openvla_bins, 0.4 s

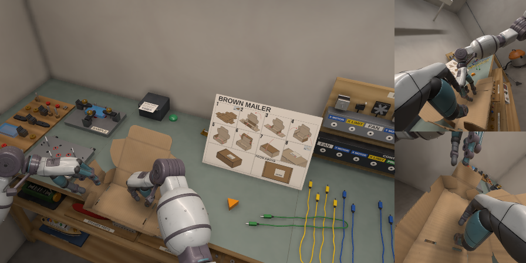R -207 256 1172, -3 74 68, -84 -38 38, 12, tips 21 34 152, 24 79 153, 9 54 91. L -369 182 1061, 47 60 65, -86 47 20, 25, tips 21 -25 153, 22 -89 155, 9 -53 91. Base. Camera 1009, 3 -74 -68

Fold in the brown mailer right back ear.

128 128 128 128 128 128 46 128 128 128 128 128 128 128 128 128 129 137 124 118 75 120 61 128 129 128 128 124 128 128 128 128 128 128 128
